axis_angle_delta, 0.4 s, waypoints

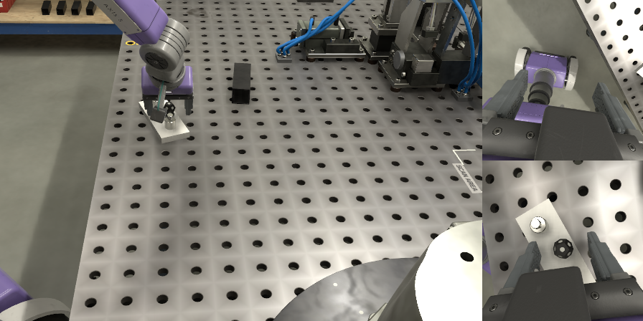R 387 -436 34, 35 36 -86, 71 -70 0, 68. L 422 -81 244, 0 0 -100, 0 -100 0, 94. Camera -263 -1125 616, 63 48 -61, 63 -77 5

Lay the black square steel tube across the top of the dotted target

right position: 0.1 0.0 1.6; rotation: -0.53 0.74 -0.41 1.8; gripper: 6.8
